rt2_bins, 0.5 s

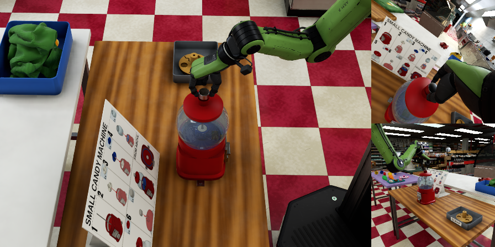R 516 -280 325, 0 0 -100, 89 -46 0, 15, tips 13 26 125, 17 67 125, 6 44 69, -10 42 61. Base. Camera 991 616 1406, -27 -58 -77, -91 41 1

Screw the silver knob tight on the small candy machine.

0 128 128 128 128 128 128 201 120 115 130 132 140 130 128 128 128 128 128 128 128 128 128
